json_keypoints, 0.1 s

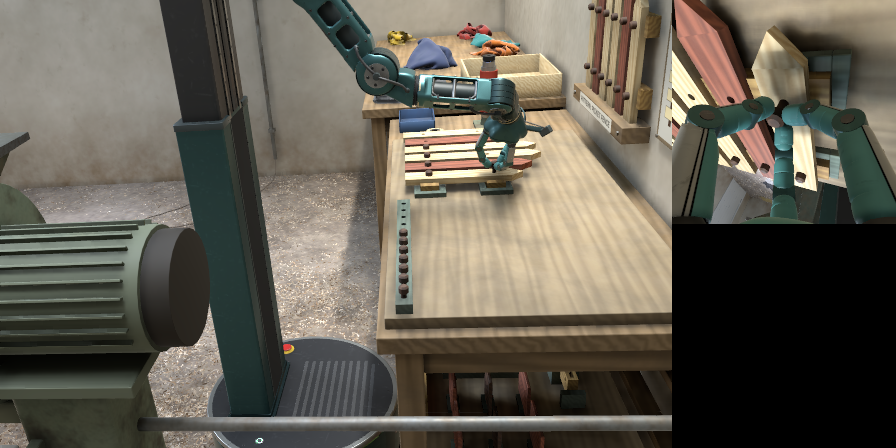R 531 123 847, -14 35 -92, -64 -74 -19, 13, tips 0 -19 152, 6 4 147, -16 9 153. Base. Camera 347 -1400 1401, -13 90 -42, 99 11 -9
{"arm": {"points": [547.5, 80.7, 957.9, 541.2, 135.4, 850.0, 520.0, 110.7, 843.8], "thumb": [0.0, -18.9, 152.0], "index": [6.4, 3.7, 147.4], "middle": [-15.9, 9.2, 152.7]}, "base": [0.0, 0.0, 0.000]}

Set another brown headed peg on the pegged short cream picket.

{"arm": {"points": [547.7, 80.7, 961.8, 544.4, 139.1, 854.8, 516.8, 106.9, 846.8], "thumb": [0.0, -24.9, 152.0], "index": [14.4, 7.7, 149.4], "middle": [-20.9, 12.2, 152.7]}, "base": [-0.1, 0.0, 0.001]}
